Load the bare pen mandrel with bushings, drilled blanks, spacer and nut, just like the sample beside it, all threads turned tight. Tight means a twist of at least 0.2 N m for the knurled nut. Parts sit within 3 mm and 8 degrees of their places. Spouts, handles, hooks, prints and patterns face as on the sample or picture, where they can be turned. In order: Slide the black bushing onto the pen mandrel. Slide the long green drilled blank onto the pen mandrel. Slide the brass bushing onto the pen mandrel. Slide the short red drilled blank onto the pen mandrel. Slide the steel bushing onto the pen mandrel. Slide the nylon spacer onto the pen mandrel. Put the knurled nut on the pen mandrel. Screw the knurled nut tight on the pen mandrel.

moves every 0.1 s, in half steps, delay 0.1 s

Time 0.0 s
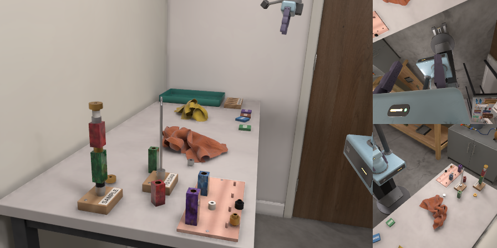C517 R586500536487599494535510593072e658441490

hold
B505500500
B518500500
B534500500
B544500500
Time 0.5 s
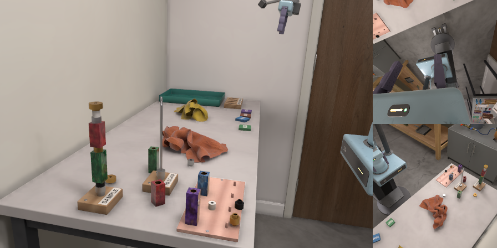C517 R582500537486599494535510593072e655441491

B545500500
B537500500
B523500500
hold
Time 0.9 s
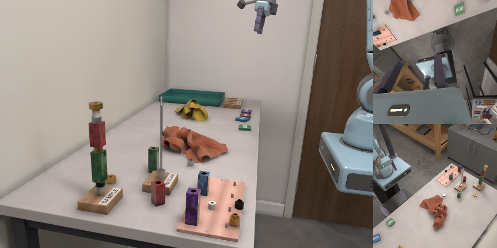C517 R564500542487599494535510593072e638441495

hold
hold
hold
hold
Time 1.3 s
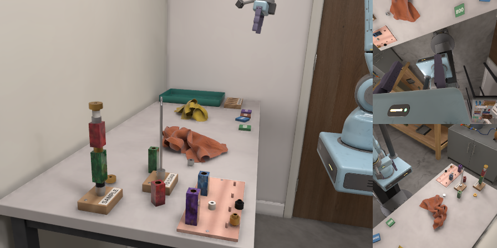C517 R564500542487599494535510593072e636441496

hold
hold
R496502498500498500500
R491506495500496500500
R485512492500494502500
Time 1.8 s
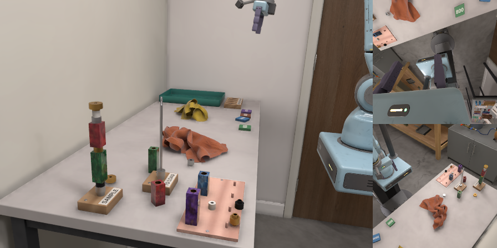C517 R564500542487599494535510593072e636441496

R481518490500492502500
R474522485500488502500
R465526480500484504500
R461532474500482504500
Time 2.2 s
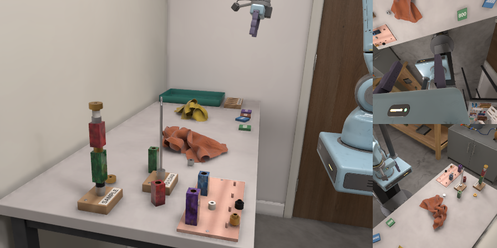C517 R560504539486599493529510595072e633441496

R456536471501482506500
R452542467501480506500
R449546460499476508500e473508513
R448548454499476508500e474508515
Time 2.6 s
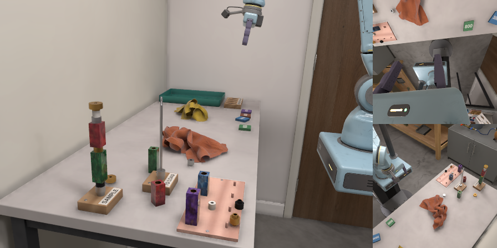C517 R550512533483598492515511598072e628442498

R448552448499474510500e469510514
R444556438497472510500e465510512
R444558432495472513500e461512513
R445560426495472513500e461514513
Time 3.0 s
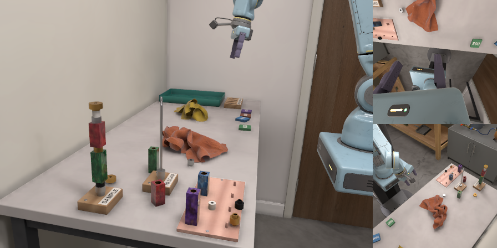C517 R539523521478597487494512599072e621445501

R450560417496472515500e459516515
R453560411494474515500e459516515
R458558404492474517500e457520513
R462558400492474517500e457522513
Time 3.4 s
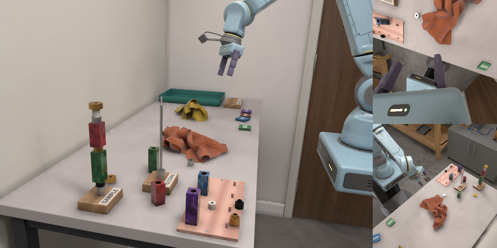C517 R528536504472594479473514595072e612448504

R469554395492476517500e457524515
R475550392490476519500
R483548389488478520500
R491542388488480518500
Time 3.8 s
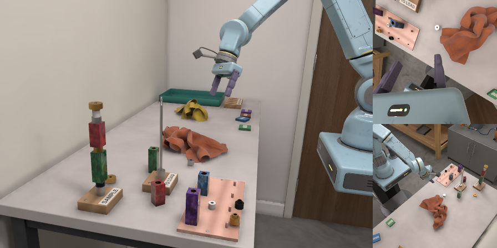C517 R521548482466588467455515588072e602453506

R497534392490482517500
R503530393490484519500
R508524398488488518500
R511516408488492516500
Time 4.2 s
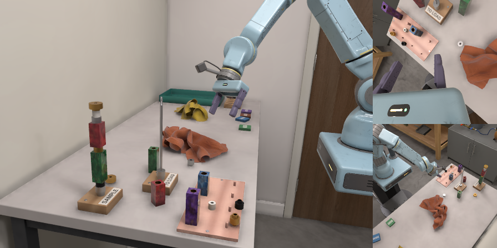C517 R520556458459580456441514580072e593459509

R512510416490496515500
R511506426492500515500e462538519
R511504438491504513500
R510502452491506511500e464540522
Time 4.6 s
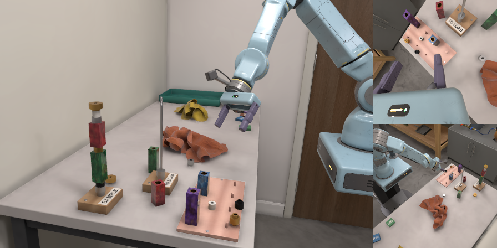C517 R522559439452571449437513577072e584467512

R511498456493508509500e466540520
R512496464495510507500e468540520
R513496472497510506500e470540518
R514494478499510506500e472540517
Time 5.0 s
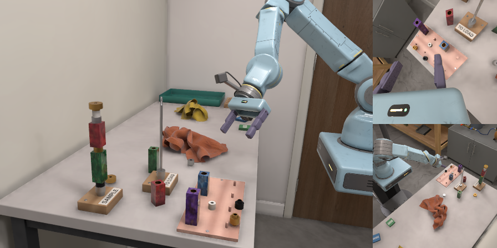C517 R525559430444566449442513580072e577475516

R516494482498508504500e474540517
R516492486500508504500e476538515
R517490490502508504500e477538513
R517490494502508504500e479538513
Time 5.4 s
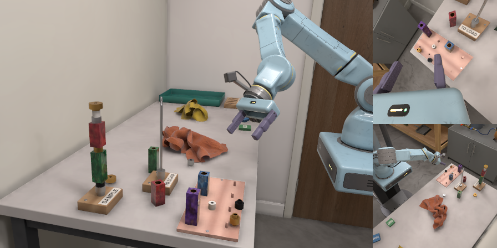C517 R528557426439563453447511584072e571484519

R518492498502508502500e481536512
R516490500504506502500e483534512
R514490502504504502500e487530510
R515490504504504502500e487530510
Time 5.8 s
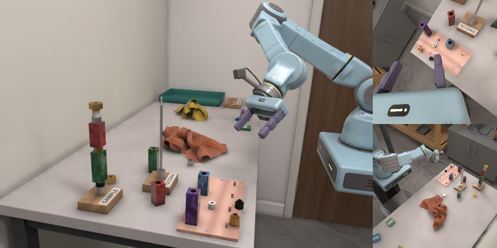C517 R532555425435564458451508587072e567491522

R515490504504504502500e487530508
R513490507504504502500e489528507
R513492507504504502500e491524505
R511492507506502501500e491522505
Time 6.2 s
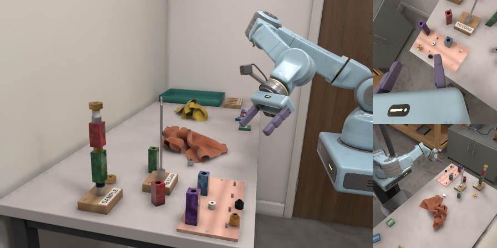C517 R535553427434564462454505589072e565498524

R509492505e493518505
R507494507504502502500e494514503
R507496507e496512502
R506494503e496514504
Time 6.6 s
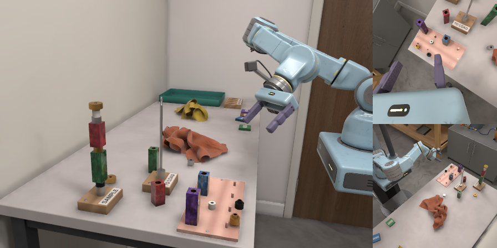C517 R537551428433565465455502589072e563502525

R504496504502500500500e496512502
R502498504e498506500
Re500502500
hold
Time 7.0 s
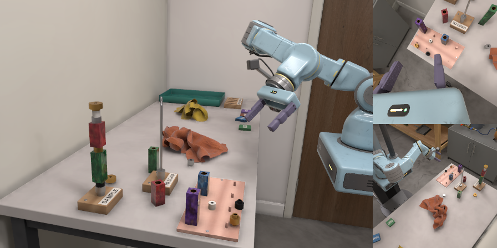C517 R538550429432565466455500589072e563504526

R500500500
hold
hold
R499512494500500500494
R499528488500502500478e484520482
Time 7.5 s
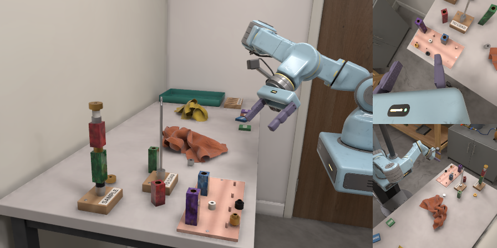C517 R538550429432565466455500589072e563504526

R495554476e470542467
R494578466500502500468e461560456
R493594461e458574451
R493598461e463580446
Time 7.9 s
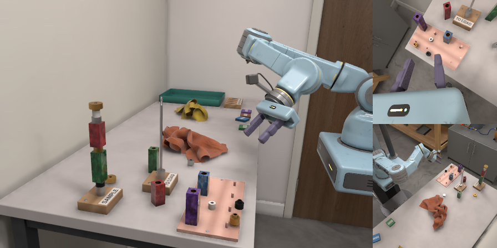C517 R537561425432566467456500590037e557512520

R494598464e470582451
R496590470e478580464
R498562480e487558475
R501540488e494538481
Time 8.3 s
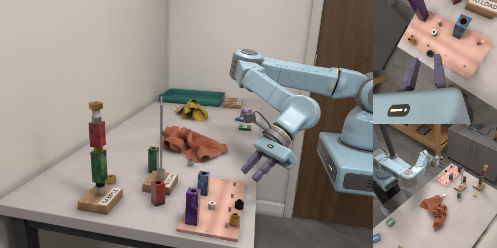C517 R536582417432565467457500590032e550529510

R499518494e497514492
Re500508498
hold
hold
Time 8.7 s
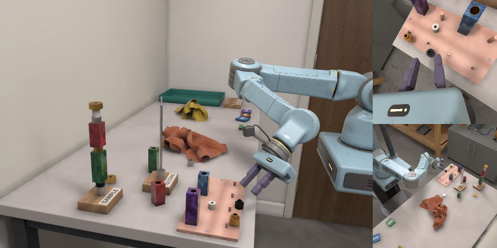C517 R536588415432565467457500590032e549534508

hold
hold
R494510497
R485520492500500500497
R478530486
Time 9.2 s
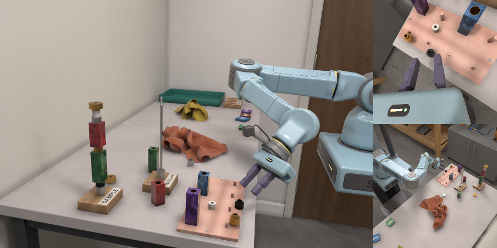C517 R535588415432565467457500590032e549535508

R478532486
R485528490
R491520493e497524494
R495510495
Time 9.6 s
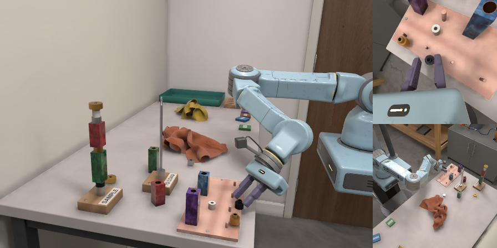C517 R531595412432566467457500590029e549540506

hold
hold
R500500500498500498472
hold
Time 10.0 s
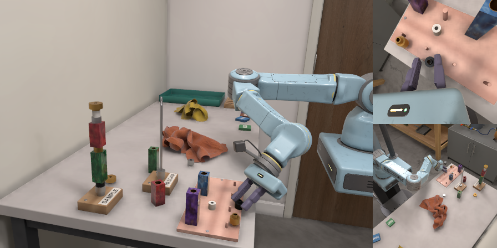C517 R531596412432566467457500590029e549542505

R500500502500500500500
hold
hold
hold
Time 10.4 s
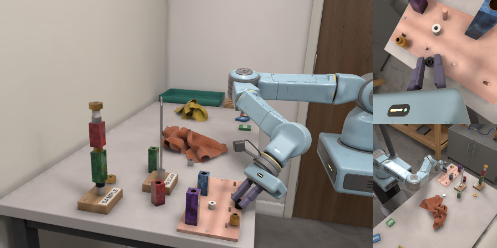C517 R531596412432566467457501590020e549543506

hold
hold
R500488500
R500472500500502500500
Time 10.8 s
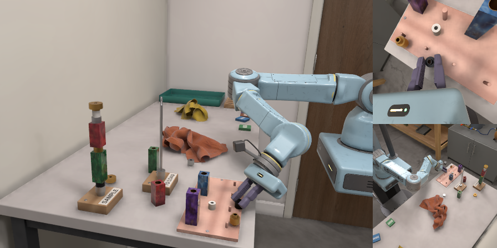C517 R531596412432566467457501590019e549543506

R494450503500508500500
R487434510500514500500e502442498
R470422522500518500500e507436507
R454422534500520500500e512434517
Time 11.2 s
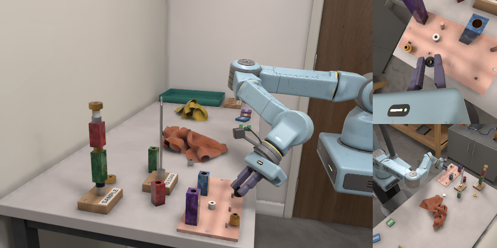C517 R529586413431566470462501592019e549533505

R444422539500522500500e515436522
R442418539500522500500e518434518
R442416539500522500500e520434516
R442418541500524500500e520440512
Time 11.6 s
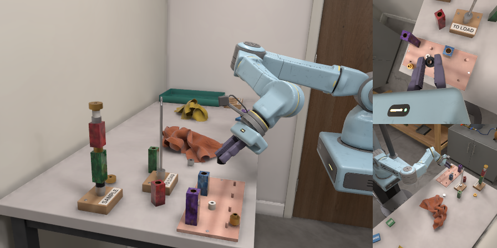C517 R518569420427566482477501597019e552519509

R442418541500524502500e519444508
R442418541502522502500e519448506
R442420541502522500500e519452504
R442420539500522500500e518456500
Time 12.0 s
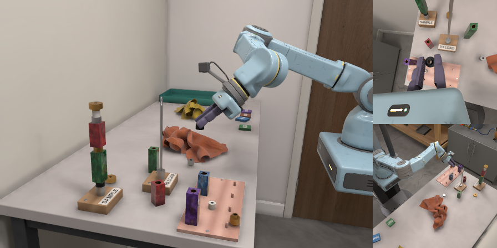C517 R506551429425566495494501600019e556507512

R444430537500520500500e514468496
R445442533500514502500e508480497
R454464524500508502500e502494498
R468484516e498504500
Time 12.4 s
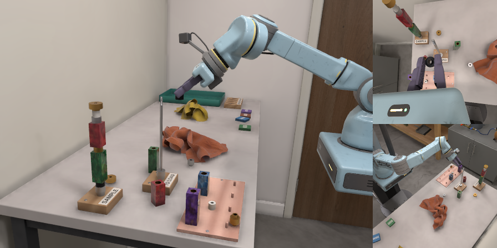C517 R494536437425566505508501600019e559500511

R485496506
hold
hold
hold
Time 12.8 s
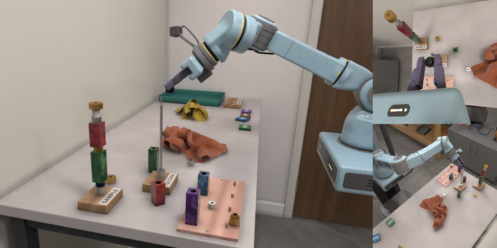C517 R489533439425566506509501600019e559500511

R490504501
R482506502
R476508501
R478508501
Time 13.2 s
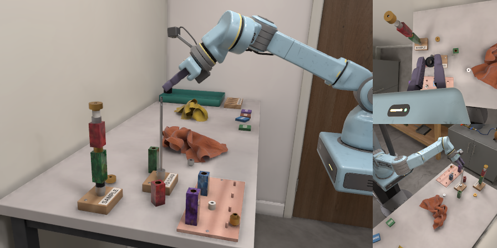C517 R488534439425566506509501600019e558501511

R486510500
R494512501e494516501
R500514500
R500514502498500500500
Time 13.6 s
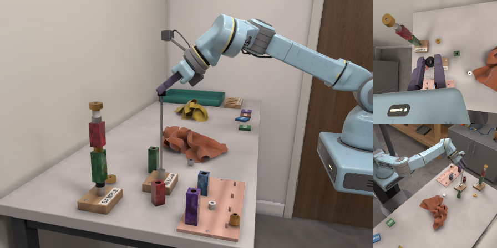C517 R484536439425566506509501600019e557504510

R500516502494500501500
R500522504492500499500
R500524504494500499500
R500520502
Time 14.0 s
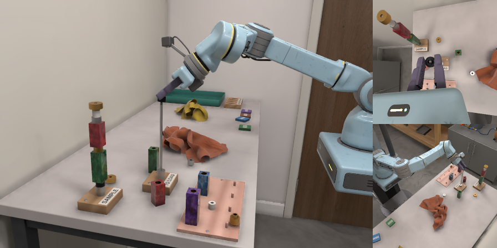C517 R484540440425566504509504599019e556507512

R502514500504500500500
R502510498510500501500
Re497500488
hold
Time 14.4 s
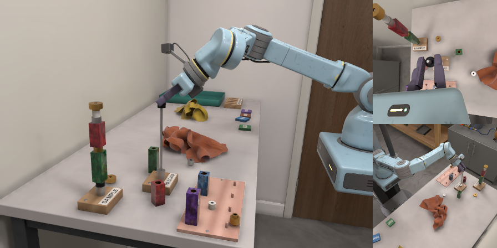C517 R484544440425566505509502600019e556508511

hold
hold
hold
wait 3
R502512498
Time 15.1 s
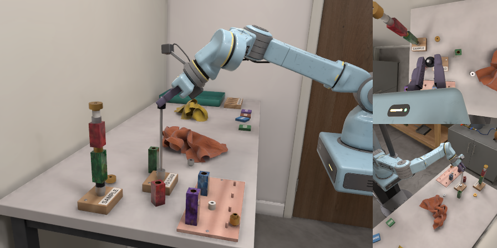C517 R484544440425565506509501600019e556508511

R502528498
R502552498e490532501
R502572500500500498500e486546504
R502584500e486550504
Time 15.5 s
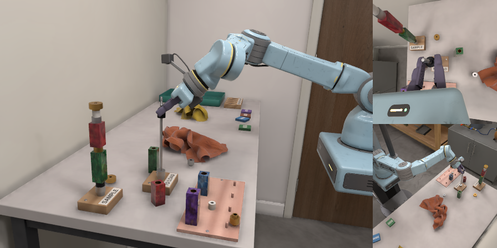C517 R484552440425565506509501600019e554512511

R502586500e486556502
R502590500e488556501
R502586498e490554499
R502578498e492552499
